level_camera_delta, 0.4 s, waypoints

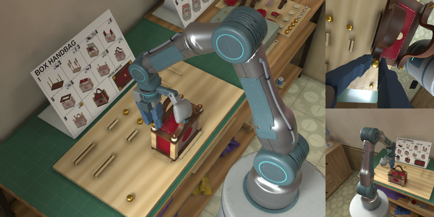R -19 1238 982, 14 99 -8, 83 -16 -54, 20. Camera 1404, 0 76 65, 100 0 0

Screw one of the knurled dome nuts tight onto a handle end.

R492500496500605500480
